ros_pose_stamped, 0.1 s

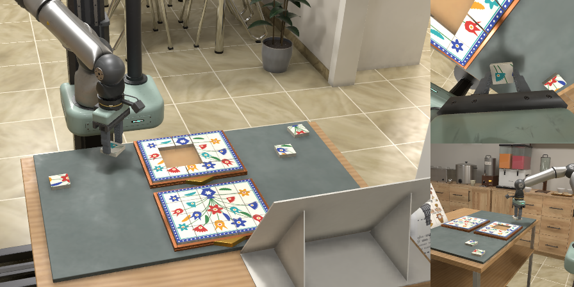R 511 -29 67, 0 -1 -100, 74 -67 1, 48. Base. Camera 2056 -270 1069, -80 27 -54, 30 95 5
pose: {position: {x: 0.5110, y: -0.0285, z: 0.0671}, orientation: {x: 0.914, y: 0.406, z: 0.000, w: 0.003}}
gripper: {position: 0.0481}
base: {forward: 0.0000, left: 0.0000, turn_left: 0.000}

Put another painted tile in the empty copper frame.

pose: {position: {x: 0.5169, y: 0.0279, z: 0.0658}, orientation: {x: 0.851, y: 0.524, z: 0.002, w: 0.002}}
gripper: {position: 0.0381}
base: {forward: 0.0000, left: 0.0001, turn_left: 0.000}
